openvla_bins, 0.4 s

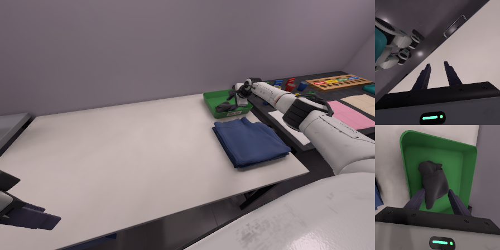R 286 -138 853, -12 22 97, -5 -97 22, 72. L -335 215 290, 0 71 70, -95 -23 23, 45. Base. Head -22 45. Camera 1370, 0 -71 -71

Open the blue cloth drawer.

128 127 126 128 128 128 150 128 128 128 128 128 128 89 128 128 128 128 128
